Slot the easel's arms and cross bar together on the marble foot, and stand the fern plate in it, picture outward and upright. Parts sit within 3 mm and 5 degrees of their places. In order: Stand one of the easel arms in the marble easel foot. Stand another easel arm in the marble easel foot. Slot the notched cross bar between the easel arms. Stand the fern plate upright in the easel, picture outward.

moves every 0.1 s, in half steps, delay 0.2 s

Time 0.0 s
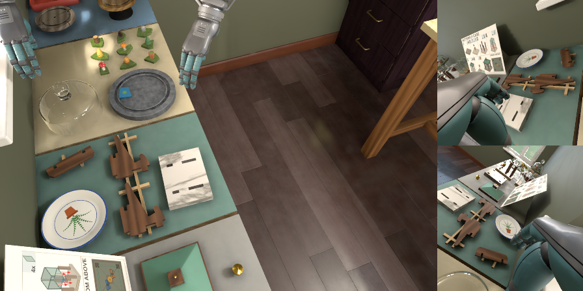C555 R375641422500600501533501406096t515488623i521606624m504606625r487607622e329613524 L479651421490599496541507591096t515512623i521394624m504394625r487393622e522621529

hold
B501500503
B505500512
B509500524
B514500535
B519499546
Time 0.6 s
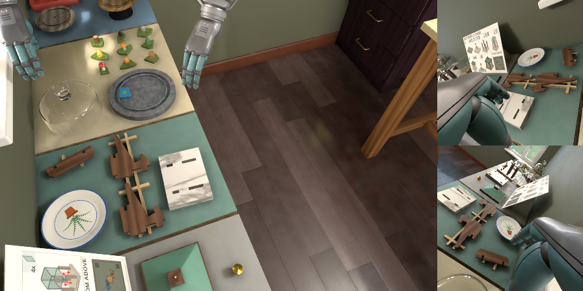C555 R380641419500600501536501407096t515488623i521606624m504606625r487607622e331613519 L484651421490599496538507592096t515512623i521394624m504394625r487393622e523621530

B523498556
B526498564
B529496571
B531494576
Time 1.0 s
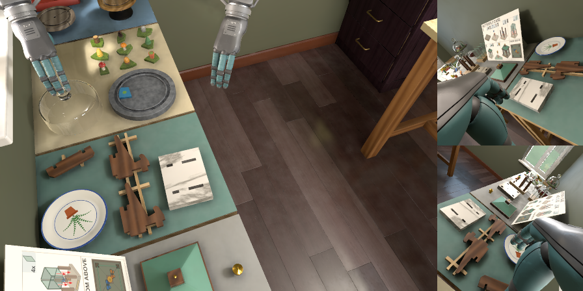C555 R403641403500600501550501413096t515488623i521606624m504606625r487607622e338613494 L505651422491599494523507597096t515512623i521394624m504394625r487393622e526621536

B532492579
B532490580
B531488580
B529487577
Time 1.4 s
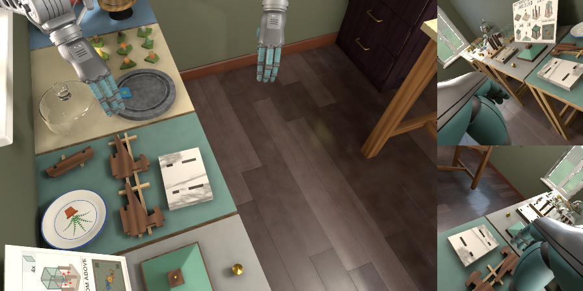C555 R437641386499600501569501427096t515488623i521606624m504606625r487607622e354613459 L533651427492599493500507600096t515512623i521394624m504394625r487393622e527621543

B527486573
B523486566
B520487559
B516488550
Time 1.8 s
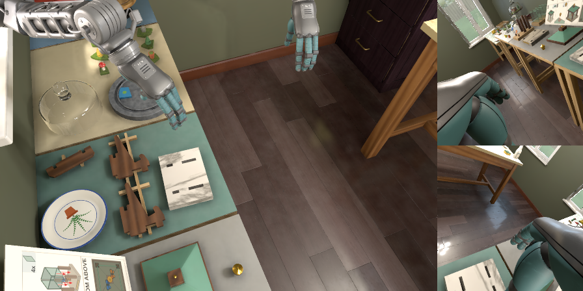C555 R470641376499600501583501444096t515488623i521606624m504606625r487607622e373613430 L555651437494599491478508597096t515512623i521394624m504394625r487393622e524621549

B512490540
B508493528
B505496516
hold
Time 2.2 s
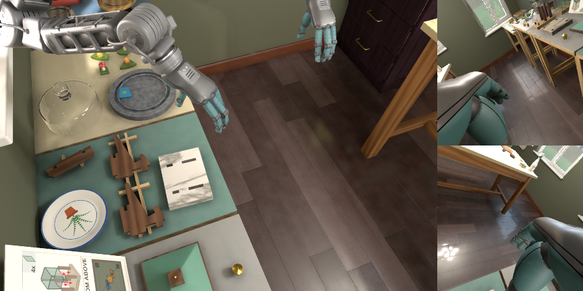C555 R489641373499600501589501454096t515488623i521606624m504606625r487607622e385613415 L565651444495599490467507594096t515512623i521394624m504394625r487393622e521621551

hold
hold
hold
hold
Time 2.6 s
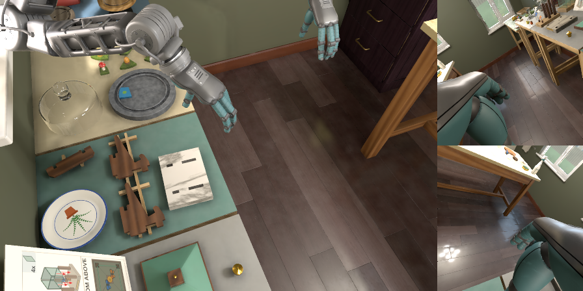C555 R490641373499600501589501455096t515488623i521606624m504606625r487607622e386613414 L565651445495599491466507594096t515512623i521394624m504394625r487393622e520621552

hold
Ri498500500m500487500r500495501
Ri496500500m500461491r500472499
Ri495500500m501444468r501440477
Rm502455454r502442452
Ri498500500m502478461r505469452
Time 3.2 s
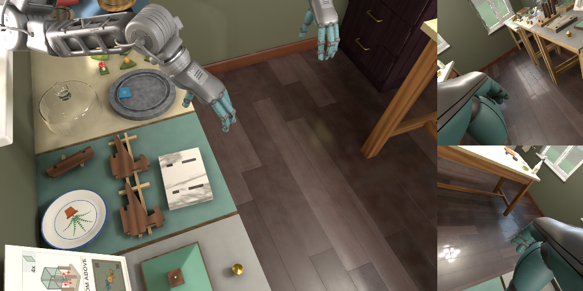C555 R490641373499600501589501455089t515488623i518605624m504577621r487586622e386613414 L565651445496599491466507594096t515512623i521394624m504394625r487393622e520621551

Rm501495480r502493469
Rr500500489
Rm500500498r500500495
R498500499498504501500t500509501i500491501
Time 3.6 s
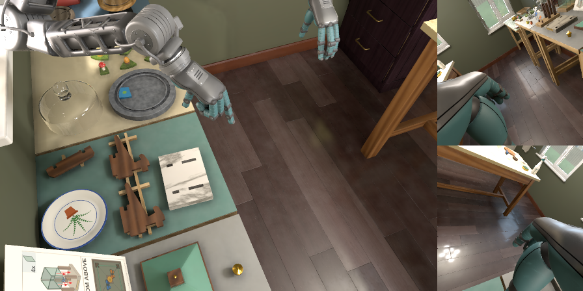C555 R490641373499600501589501455072t515488623i515605624m506544575r490540569e386613414 L565651445496599491466507594096t515512623i521394624m504394625r487393622e520621551

R495502494494512505500t500512501i500489501
R494506492491522508500t500508501i500492501
R493506489486530511500t500505500i500496500
R489508488484532512500t500505501i500493501r500500499
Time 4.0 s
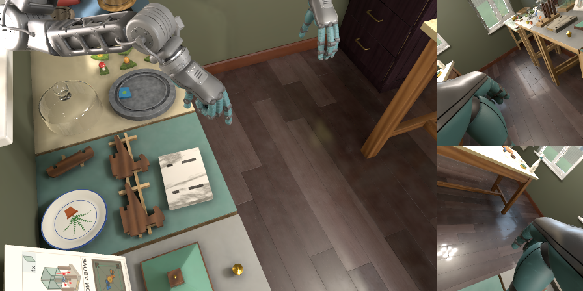C555 R489642372497600498587502450057t515498624i515596625m506544574r490540566e388614415 L565651445496599491466507594096t515512623i521394624m504394625r487393622e520621551

R489508488484532512500t500502500i500498500
R487510488485534510500t500501500
R486512485485536508500
R484514485488536507500r500500501
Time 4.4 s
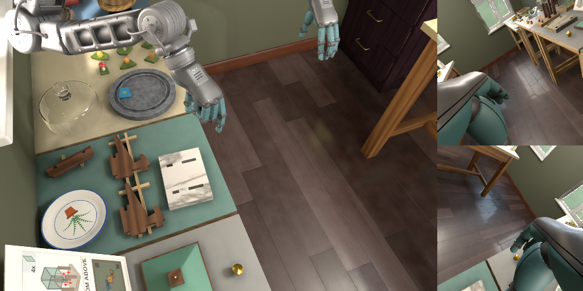C555 R486643369487599489572502431051t515501625i515591626m506544574r490540566e392618419 L565651445496599491466507594096t515512623i521394624m504394625r487393622e521621551

R482516484488536507500
R480518484486536504500
R478520483487536502500
R476522482487536500500
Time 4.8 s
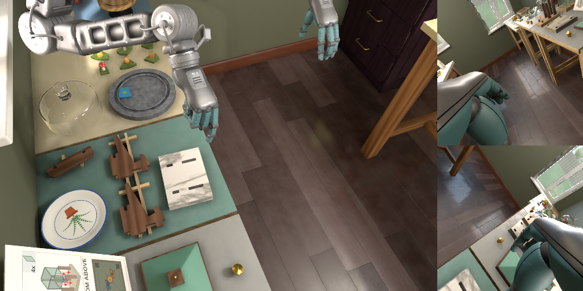C555 R482647366479596484552497414052t515501625i515592625m506544574r490540566e397621424 L565651445496599491466507594096t515512623i521394624m504394625r487393622e521621551

R476522482488536499500e513508519
R474526482488536499500
R475526480488536497500
R472528481489536495500
